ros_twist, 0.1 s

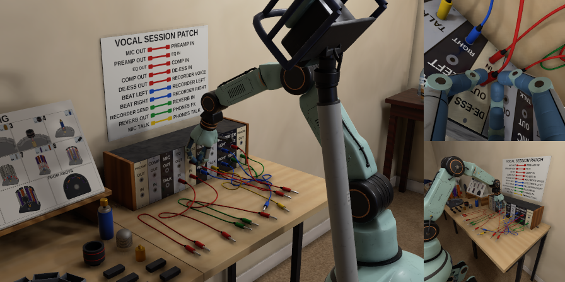R 595 25 119, 37 -1 -93, -22 97 -9, 11, tips 0 -18 145, 10 8 145, -5 8 143. Base. Camera -597 1187 782, 65 -68 -33, -72 -69 0

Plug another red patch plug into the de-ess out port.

twist: {linear: {x: -0.078, y: -0.039, z: 0.067}, angular: {x: 0.13, y: 0.49, z: -0.50}}
gripper: {position: 0.013}
thumb: {thumb_x: 0.000, thumb_y: -0.014, thumb_z: 0.010}
index: {index_x: 0.041, index_y: 0.023, index_z: 0.009}
middle: {middle_x: -0.069, middle_y: 0.029, middle_z: 0.006}
cmd_vel: {linear: {x: 0.000, y: 0.000}, angular: {z: 0.00}}
